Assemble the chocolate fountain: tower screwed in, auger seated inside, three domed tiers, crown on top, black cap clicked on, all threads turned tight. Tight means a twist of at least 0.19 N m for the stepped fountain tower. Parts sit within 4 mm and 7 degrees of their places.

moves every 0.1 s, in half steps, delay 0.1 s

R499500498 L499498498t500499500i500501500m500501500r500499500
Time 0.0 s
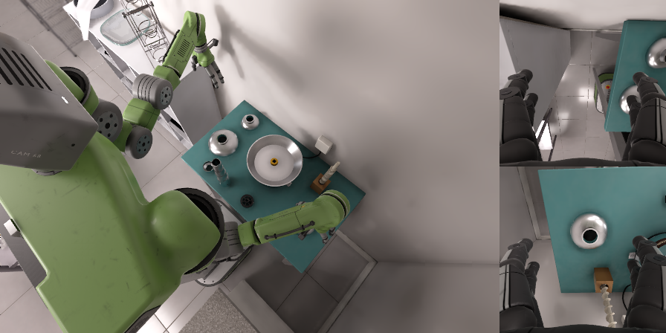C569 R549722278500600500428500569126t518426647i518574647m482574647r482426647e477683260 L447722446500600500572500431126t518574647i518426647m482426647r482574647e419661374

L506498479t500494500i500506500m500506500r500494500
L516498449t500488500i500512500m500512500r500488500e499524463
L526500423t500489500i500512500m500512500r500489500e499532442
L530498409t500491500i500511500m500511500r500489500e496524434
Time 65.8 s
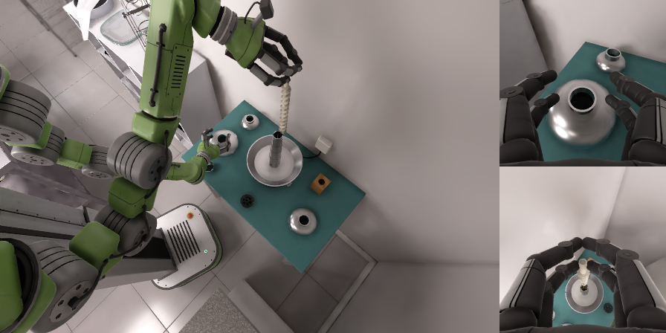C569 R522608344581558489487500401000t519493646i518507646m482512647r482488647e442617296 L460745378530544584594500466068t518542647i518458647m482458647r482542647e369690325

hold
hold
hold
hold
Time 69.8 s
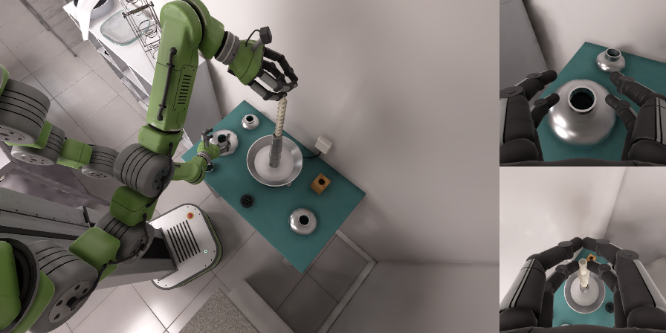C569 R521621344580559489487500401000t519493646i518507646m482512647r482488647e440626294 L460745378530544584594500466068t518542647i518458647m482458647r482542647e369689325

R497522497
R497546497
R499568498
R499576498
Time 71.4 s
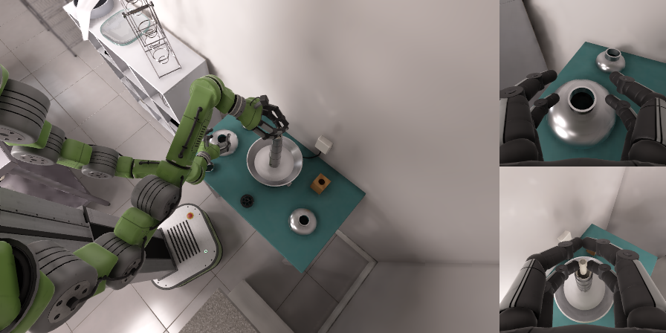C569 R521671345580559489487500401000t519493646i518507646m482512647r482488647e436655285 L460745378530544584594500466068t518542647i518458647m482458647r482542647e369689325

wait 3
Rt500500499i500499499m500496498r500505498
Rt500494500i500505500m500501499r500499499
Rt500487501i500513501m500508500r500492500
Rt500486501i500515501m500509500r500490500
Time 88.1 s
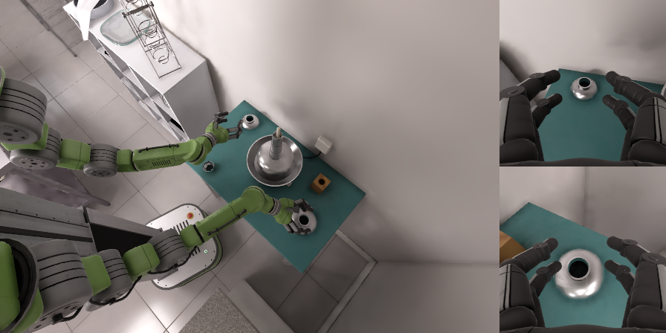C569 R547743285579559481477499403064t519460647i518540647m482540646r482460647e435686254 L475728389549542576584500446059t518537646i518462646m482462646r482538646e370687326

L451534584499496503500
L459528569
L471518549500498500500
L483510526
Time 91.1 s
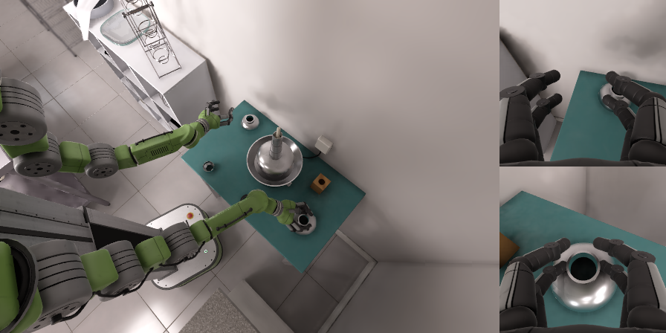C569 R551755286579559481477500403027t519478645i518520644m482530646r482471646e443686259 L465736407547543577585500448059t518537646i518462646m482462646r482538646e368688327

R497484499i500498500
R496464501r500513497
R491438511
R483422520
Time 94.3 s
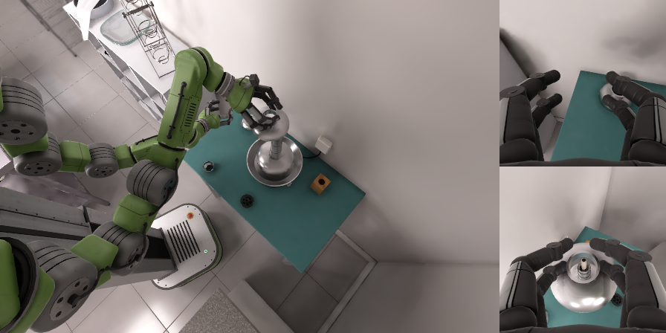C569 R515655346579559481476500403020t519481644i518517644m482529646r482471646e436648293 L465736408547543577585500448059t518537646i518462646m482462646r482538646e368688327

hold
hold
R499496496
R498496494
hold
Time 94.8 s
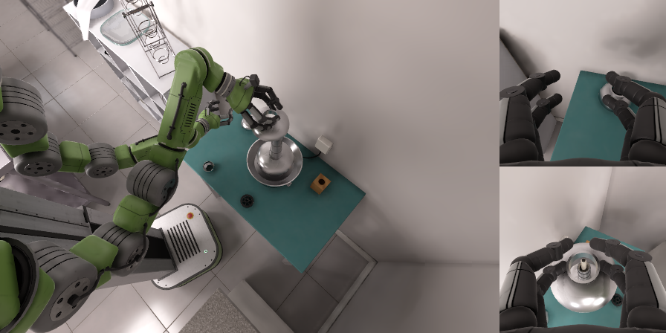C569 R515654346579559481477500403020t519481644i518517644m482529646r482471646e436648293 L465736408547543577585500448059t518537646i518462646m482462646r482538646e368688327

R498498494
hold
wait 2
R519510492499500498500
R534526489
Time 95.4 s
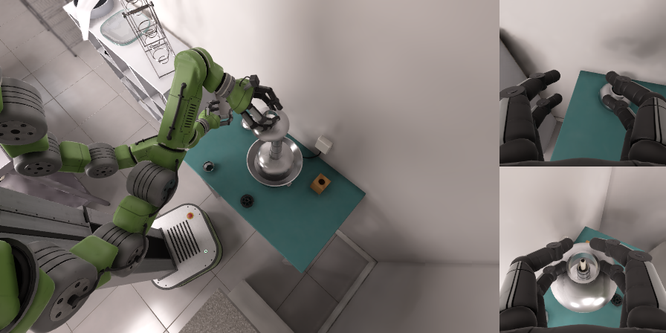C569 R515654346579559481477500403020t519481644i518517644m482529646r482471646e436648292 L465736407547543577585500448059t518537646i518462646m482462646r482538646e368688327

R534546489499500498500
R524558490
R510572493
R501574496
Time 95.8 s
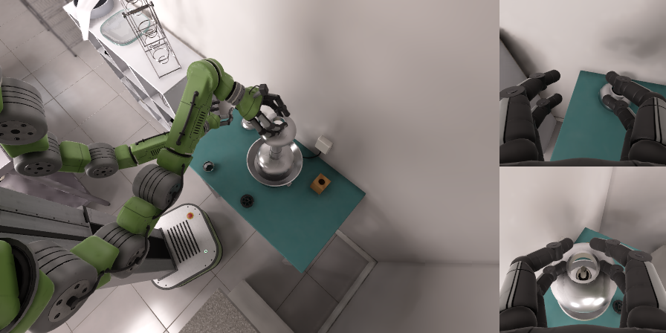C569 R521663344579558481476500403020t519481644i518517644m482529646r482471646e438652291 L465736407547543577585500448059t518537646i518462646m482462646r482538646e368688327

R497574497501500497500
R497566497504500499500
R498558492510500497500
R499544490517500495500
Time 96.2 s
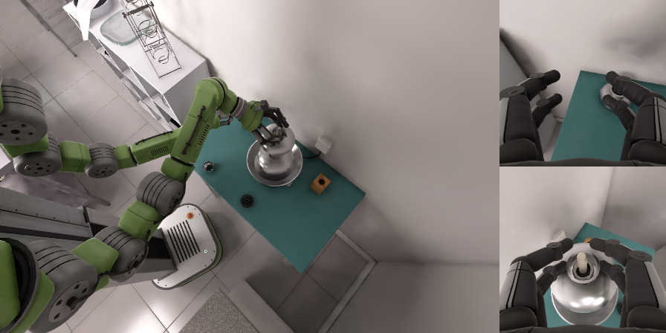C569 R521679344580557481476501403020t519481644i518517644m482529646r482471646e437660289 L465736407547543577585500448059t518537646i518462646m482462646r482538646e368688327

R496532489518500497500
R497516490516500497500
R498512492
R498516494
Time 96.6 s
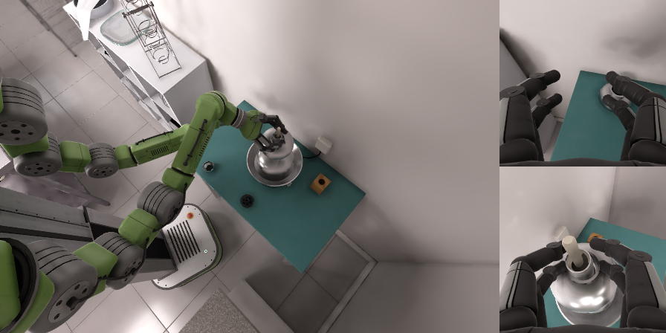C569 R521686343581557488476513404020t519481644i518517644m482529646r482470647e435666284 L465736407547543577585500448059t518537646i518462646m482462646r482538646e368688327

R499514496
R499512496
R499508498
R498504501
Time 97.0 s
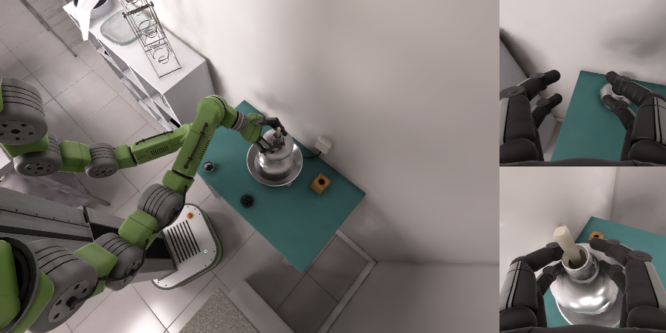C569 R521689343581557488476514404021t519480644i518517644m482528646r482470647e435668283 L465736408547543577585500448059t518537646i518462646m482462646r482538646e368688327

R499502503496500501500
R499504503490498503500
R501506504486498502500
R501504502484500503500
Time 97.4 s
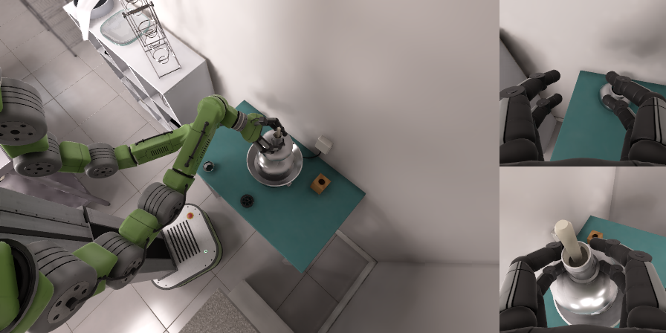C569 R522691343581557486477510403020t519480644i518517644m482529646r482470647e435667284 L465736407547543577585500448059t518537646i518462646m482462646r482538646e368688327

R498504501489500504500
R499504498492500502500
hold
hold
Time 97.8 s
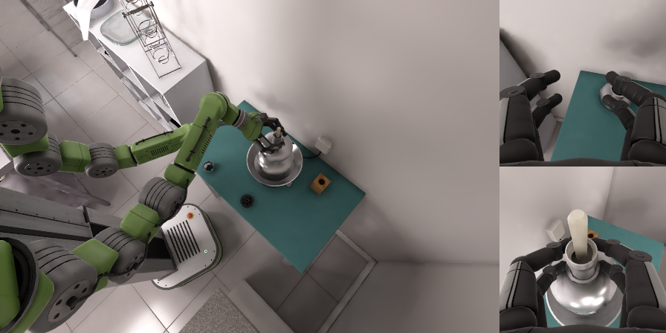C569 R522692344580558481477501403020t519481644i518517644m482529646r482470647e437664287 L465736408547543577585500448059t518537646i518462646m482462646r482538646e368688327

R499498496500500500500
hold
R499502498t500501500i500498500m500485497r500516496
R499518498t500504499i500495498m500482495r500519495
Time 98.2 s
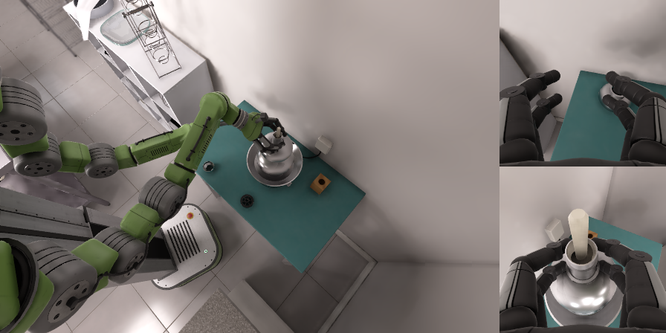C569 R522692344580557481477500403020t519481644i518517644m482529646r482470647e437664287 L465736407547543577585500448059t518537646i518462646m482462646r482538646e368688327

R499534498
R499540496t500493502i500509503m500495500r500505500
R499536496t500489503i500516504m500498500r500503500
R499528496t500484502i500521503m500503500r500497500
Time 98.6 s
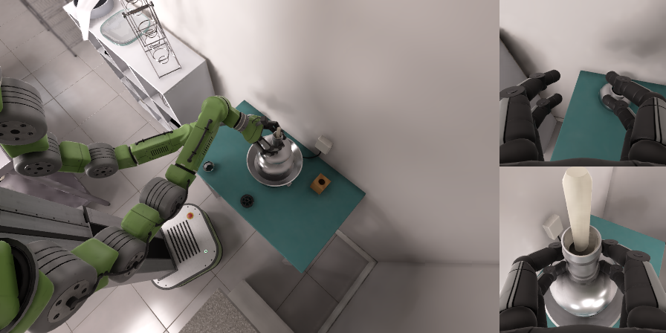C569 R522698344580557481477500403017t519482644i518515643m482529646r482471647e437666287 L465736407547543577585500448059t518537646i518462646m482462646r482538646e368688327

R499514498t500495501i500508501m500498500r500503499
R499504498t500493500i500507500m500504499r500497499
R499502496t500491500i500508500m500510500r500491500
Rt500488500i500511500m500514500r500486500
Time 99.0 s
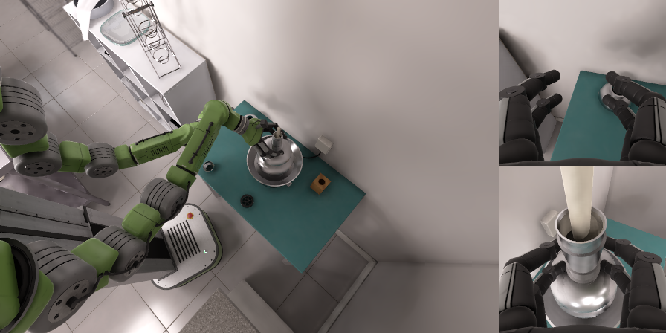C569 R522702344580557481477500403046t519470646i518531646m482531647r482469647e437667287 L465736407547543577585500448059t518537646i518462646m482462646r482538646e368688327

Rm500514500r500490500
Rm500505500r500494500
Rm500499500r500499500
hold
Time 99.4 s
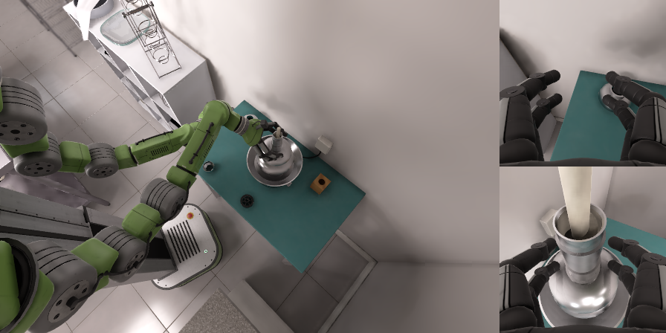C569 R522702344580557481477500403068t519458646i518542646m482545647r482457647e437667287 L465736407547543577585500448059t518537646i518462646m482462646r482538646e368688327

Rr500501500
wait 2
R480486502 L507502502492502502500
R458472507t500503500i500497500m500497500r500503500 L517508507483506505500
R433464508498494501500t500509500i500492500m500492500r500508500 L524510511476510510500
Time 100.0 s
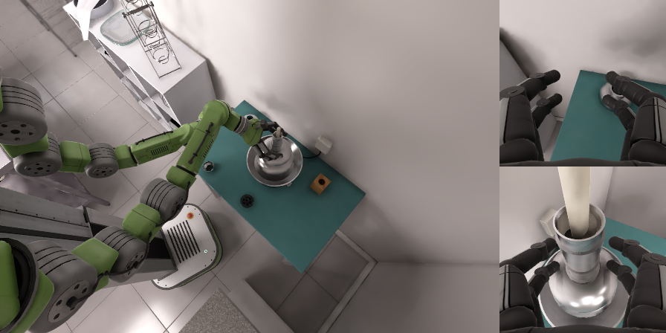C569 R520701344580558481477500403068t519458646i518542646m482542647r482458647e436667287 L466736408547545576585500447059t518537646i518462646m482462646r482538646e369688327

R418466507497486503500t500512500i500488500m500488500r500512500 L529512512472512511500
R404472502497478505500t500512500i500488500m500488500r500512500e453508462 L531512513472512511500e527486519
R403478497495474506500t500504499i500494499m500494499r500506499 L531512513471512513500
R425494479495476506500t500515496i500478494m500478494r500522494 L533514513471510515500
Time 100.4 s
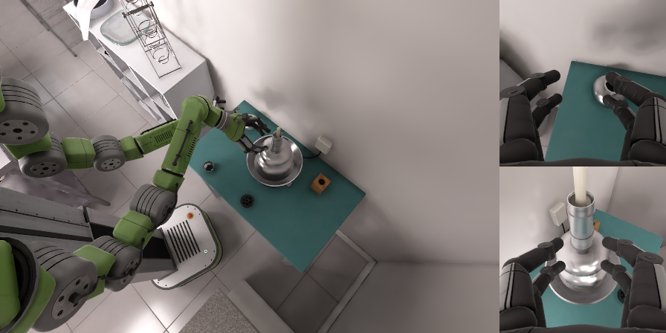C569 R505695347580559488486499401046t519469647i518532647m482532647r482468647e428668282 L472740410549561563581495442059t518537646i518462646m482462646r482538646e376685332

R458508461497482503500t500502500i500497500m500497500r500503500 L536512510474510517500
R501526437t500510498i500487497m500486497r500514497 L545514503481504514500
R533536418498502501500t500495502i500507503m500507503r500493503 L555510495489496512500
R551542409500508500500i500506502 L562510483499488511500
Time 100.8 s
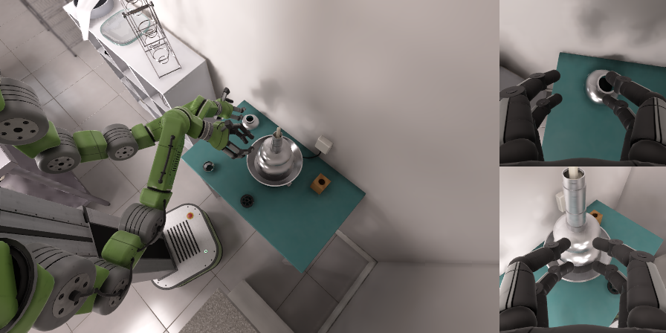C569 R495696340580560497499496400027t519478645i518520645m482520645r482479645e422673270 L479743412545576548578493438059t518537646i518462646m482462646r482538646e388680341

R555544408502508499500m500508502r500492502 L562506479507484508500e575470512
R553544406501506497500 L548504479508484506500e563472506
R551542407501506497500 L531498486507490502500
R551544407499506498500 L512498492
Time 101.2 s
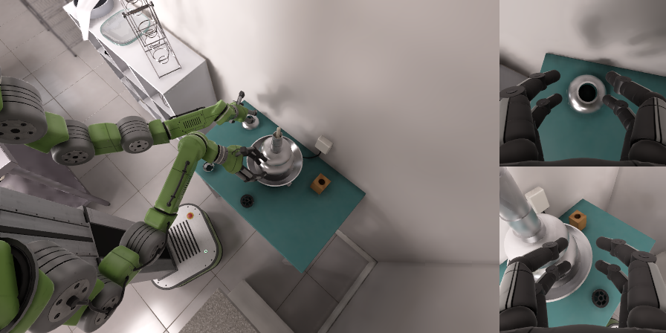C569 R506705321579561494495497400036t519474646i518526646m482526647r482474647e421679257 L492745409535577553584499446059t518537646i518462646m482462646r482538646e403675343

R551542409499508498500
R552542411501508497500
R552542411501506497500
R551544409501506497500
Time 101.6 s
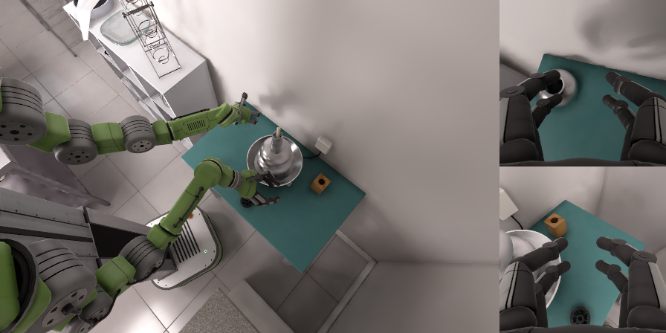C569 R517714302580560491490498401036t519474646i518526646m482526647r482474647e419683248 L493745409534577555585500448059t518537646i518462646m482462646r482538646e405675343

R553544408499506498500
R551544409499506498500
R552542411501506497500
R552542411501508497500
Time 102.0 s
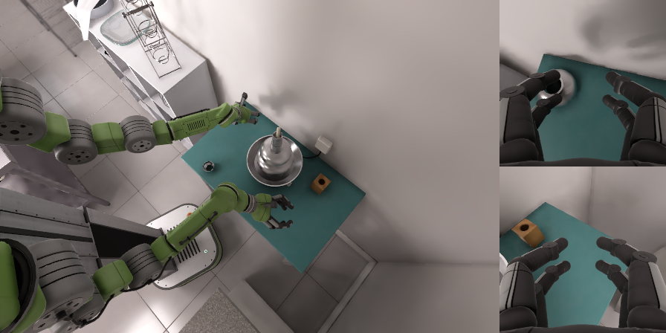C569 R528724283579559487486498401036t519474646i518526646m482526647r482474647e418686243 L493745409534577555585500447059t518537646i518462646m482462646r482538646e405675343

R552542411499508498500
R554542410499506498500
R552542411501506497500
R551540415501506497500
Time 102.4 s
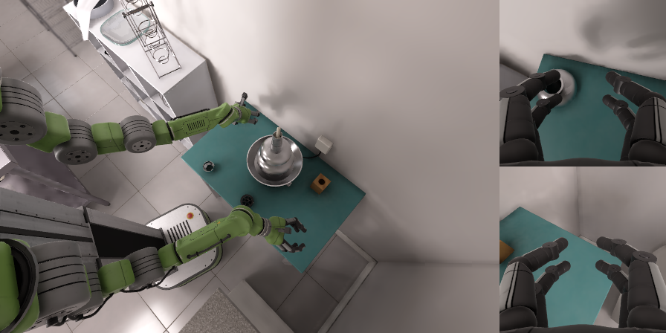C569 R540733264579559484481499402036t519474646i518526646m482526647r482474647e420687242 L493745409534577555585500447059t518537646i518462646m482462646r482538646e405675343

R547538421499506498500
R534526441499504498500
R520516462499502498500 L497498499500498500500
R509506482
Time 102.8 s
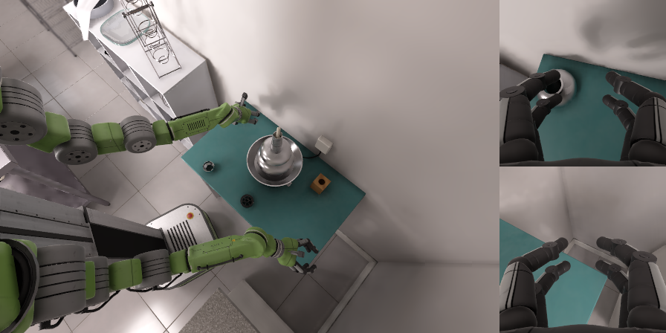C569 R549741248579558481477500403036t519474646i518526646m482526647r482474647e426688241 L493745409534577555585500447059t518537646i518462646m482462646r482538646e405675343

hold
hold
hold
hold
